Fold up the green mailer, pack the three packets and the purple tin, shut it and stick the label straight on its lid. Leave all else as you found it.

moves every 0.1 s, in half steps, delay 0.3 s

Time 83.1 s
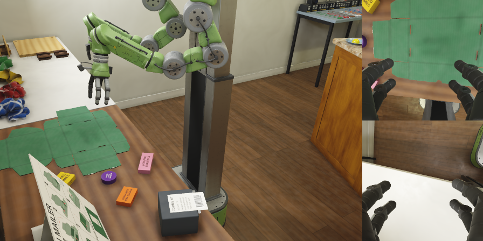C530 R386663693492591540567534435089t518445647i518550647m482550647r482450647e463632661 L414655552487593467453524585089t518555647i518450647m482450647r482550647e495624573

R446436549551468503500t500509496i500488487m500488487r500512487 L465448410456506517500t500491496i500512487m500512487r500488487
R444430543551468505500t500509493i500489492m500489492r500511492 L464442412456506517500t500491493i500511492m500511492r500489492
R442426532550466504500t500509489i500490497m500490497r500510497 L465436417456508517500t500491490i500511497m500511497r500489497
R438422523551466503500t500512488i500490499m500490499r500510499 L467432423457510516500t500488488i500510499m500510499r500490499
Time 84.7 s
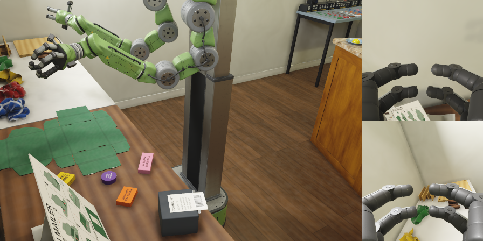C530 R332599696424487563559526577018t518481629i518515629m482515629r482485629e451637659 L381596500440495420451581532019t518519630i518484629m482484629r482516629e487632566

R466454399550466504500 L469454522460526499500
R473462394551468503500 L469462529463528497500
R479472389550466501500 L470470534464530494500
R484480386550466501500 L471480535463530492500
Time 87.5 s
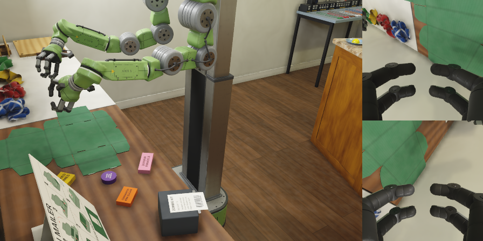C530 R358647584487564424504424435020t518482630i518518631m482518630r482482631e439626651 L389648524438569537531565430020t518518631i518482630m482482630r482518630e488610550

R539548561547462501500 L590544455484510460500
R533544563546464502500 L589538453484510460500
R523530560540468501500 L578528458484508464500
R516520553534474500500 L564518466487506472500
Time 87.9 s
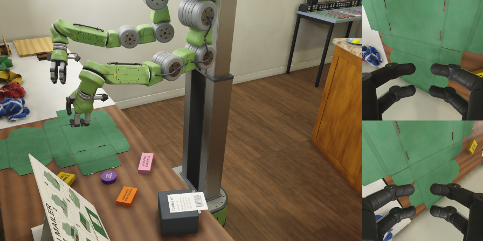C530 R367660596504586449526450417020t518482630i518518631m482518630r482482631e438617650 L409660514463588531541545421020t518518631i518482630m482482630r482518630e488615547

R511512539524482500500 L547510476492506479500
R507506527517488500500 L533506484495504486500
R503502515510492500500 L517502493497502492500
hold
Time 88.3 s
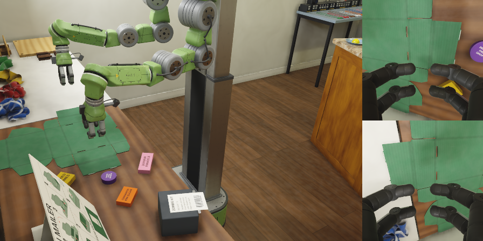C530 R371665607511596473542471414020t518482630i518518631m482518630r482482631e437615649 L424665506484596524544529415020t518518631i518482630m482482630r482518630e488613545

hold
hold
hold
hold
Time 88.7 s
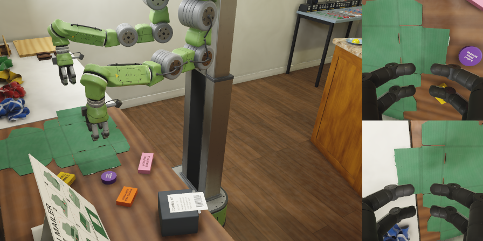C530 R371666609512597477545475415020t518482630i518518630m482518630r482482631e437615648 L426666505488597523544526414020t518518631i518482630m482482630r482518630e488613545

R504498502
L502498503
hold
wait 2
R505524496496500498500 L499522506502500503500
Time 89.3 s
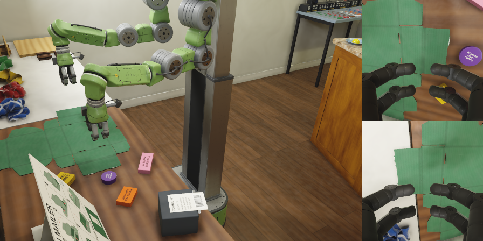C530 R372666609512597477545475415020t518482630i518518630m482518630r482482631e437615649 L426666505488597523544526414020t518518631i518482630m482482630r482518630e488613545

R507550490492500496500 L495550511505500504500
R510574483491500494500 L493574515511500505500
R509586479489500495500 L491586519512500506500
R510592480486500495500 L491592519510498507500
R512588482486500495500 L491588519510498507500
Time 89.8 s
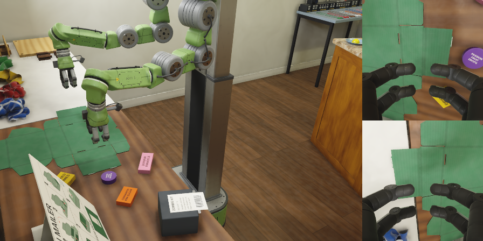C530 R372673608514596474545471416020t518482630i518518631m482518630r482482631e437619649 L425673507486596526544529415020t518518631i518482630m482482630r482518630e488617545

R509576486490500497500 L496576515509500506500
R506562491494502499500 L497560510505500504500
R505544496 L499542506
R503528500498500501500 L501526502
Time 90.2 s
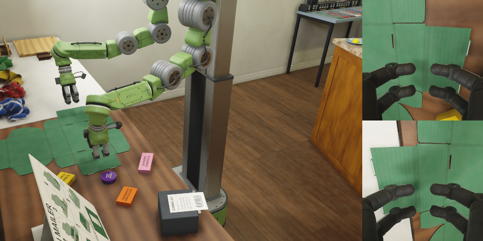C530 R374692603519592466543461419020t518482630i518518631m482518630r482482631e436627648 L422692511482592535543539418020t518518631i518482630m482482630r482518630e487625543

R501512502 L503512500
R503512500 L502512503t500502501r500502501
Rt500498502
Rr500498501 Lt500503501r500503501
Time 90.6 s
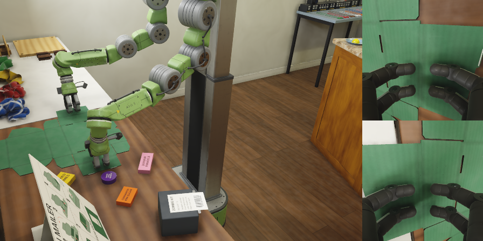C530 R375700602518592464543460419019t518483629i518518631m482518630r482483630e435629648 L422700511481592536542540419018t518516630i518482630m482482630r482516630e487627543

Rt500497502 L501510504r500503502
R501510504t500496502r500497501 L500510510t500504502r500504502
R497510512t500496503 L494510516
R490508524t500495503 L490508527504500502500t500503502
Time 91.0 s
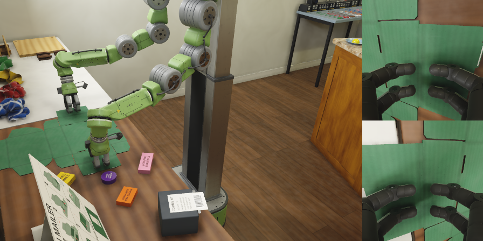C530 R374700602518592465543461419018t518484629i518518631m482518630r482484630e435629648 L422700511482592535542539418018t518516629i518482630m482482630r482516630e487627543

R488506531r500496502 L486508535t500502502
R489506530t500494503 L487508534
R493502525t500494503 L492504526
R494486522500500500500t500494503 L501488512503500500500t500500501
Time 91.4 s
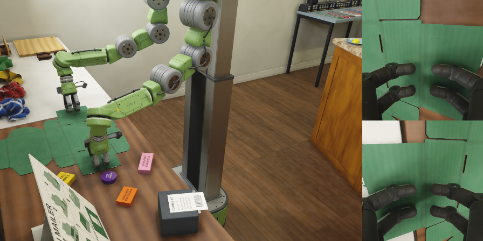C530 R373700605518592465543461419018t518484630i518518630m482518630r482483630e434629649 L421699514481592534543539418021t518519630i518482630m482482630r482519631e487627545

R492470526504500502500 L510472490499500498500r500499500
R480470544511500505500t500500499r500501500 L524472461489500495500t500498499r500498499
R473484561516500508500t500503498r500502499 L535484443484500492500
R472496557516500508500 L533494444485500493500
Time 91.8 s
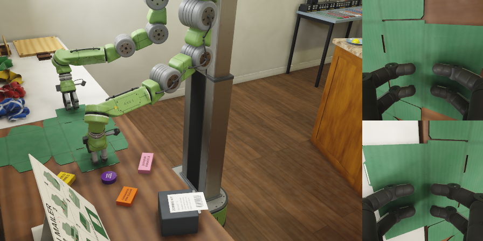C530 R370698610518592466543461419024t519479633i518518631m482518630r482480632e434628651 L419698517482592534543539418022t518520632i518482630m482482630r482520632e487627546

R479498542512500506500t500502499 L524498455488500494500
R488498524508500504500 L512500476492500496500
hold
Rt500501500
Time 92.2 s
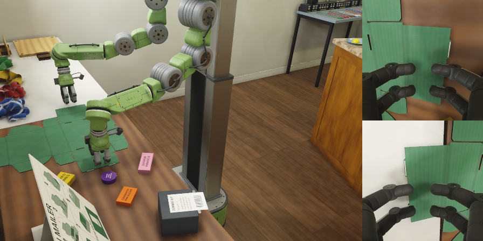C530 R365695621513596475545472415021t518481631i518518631m482518630r482482631e432627652 L425695506486596525544529415020t518519631i518482630m482482630r482518631e488626544

hold
R504502499 L503502500
R507518493 L507516493
R509532486 L511532487
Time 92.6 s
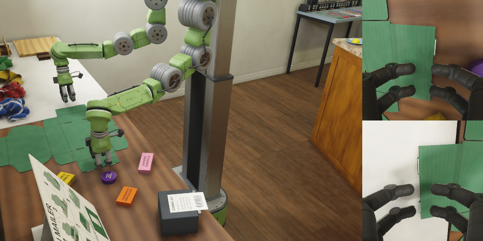C530 R363695623512597477545475414021t518482631i518518631m482518630r482482631e432627652 L426695504488597523545526414020t518518631i518482630m482482630r482518631e488626544

R508532487 L506532491
R504522495 L503524498
R503512500
L502504503
